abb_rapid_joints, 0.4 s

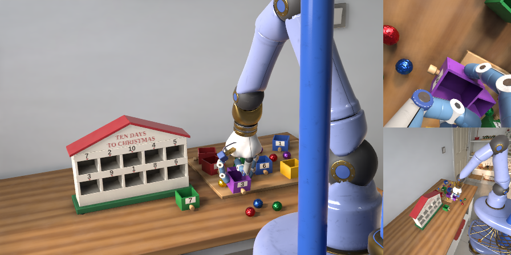R joints -45 14 -33 133 14 22 1, 426 81 65, 22 1 -97, 97 1 22, 48, tips 0 28 102, 31 15 149, -31 15 149. Torso joints 474. Base. Camera -856 625 683, 90 -29 -32, -32 -95 -5
MoveAbsJ [-44.7,14.3,-32.9,133.3,13.6,22.4,0.9], vmax, fine, tool0;
g_MoveTo 48.5;
Set_thumb [0.0,27.9,102.4];
Set_index [30.8,15.3,148.5];
Set_middle [-30.8,15.3,148.5];
Set_torso [474.2];
Set_base [0.0,0.0,0.0];

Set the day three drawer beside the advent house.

MoveAbsJ [-53.1,20.0,-34.4,114.7,14.0,47.4,10.7], vmax, fine, tool0;
g_MoveTo 33.8;
Set_thumb [0.0,28.0,102.4];
Set_index [21.9,13.8,146.9];
Set_middle [-21.8,13.7,146.9];
